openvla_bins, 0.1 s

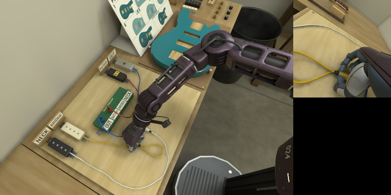R -37 178 655, 5 56 83, -69 62 -38, 2, tips 15 28 90, 18 46 92, 5 38 53, -9 36 47, -18 35 43. Base. Camera 656, 1 -51 -86

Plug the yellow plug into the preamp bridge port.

126 131 124 129 123 121 0 128 128 128 128 128 128 128 128 128 128 128 128 128 128 128 128 128 128
